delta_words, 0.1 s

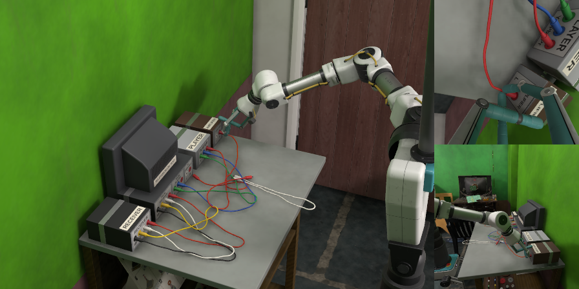R 19 1410 2161, -51 84 19, -79 -54 30, 34, tips 0 53 154, 7 -6 196, -6 -7 195. Base. Camera 1454, -1 56 83, 100 1 0

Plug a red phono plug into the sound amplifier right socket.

R right 7 down 2 near 3 tipleft 1 open 6i480508495m520508494 B500500500
